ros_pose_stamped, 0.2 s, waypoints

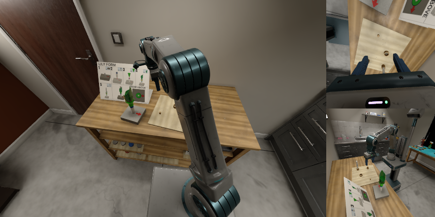R 569 241 1090, 4 -14 -99, 96 27 0, 66. Camera 2 157 1520, 66 6 -75, 9 -100 0
pose: {position: {x: 0.5690, y: 0.2406, z: 1.0895}, orientation: {x: 0.604, y: 0.793, z: -0.045, w: 0.056}}
gripper: {position: 0.0661}

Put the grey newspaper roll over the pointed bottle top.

pose: {position: {x: 0.5791, y: 0.1919, z: 1.0779}, orientation: {x: 0.541, y: 0.836, z: -0.052, w: 0.077}}
gripper: {position: 0.0621}
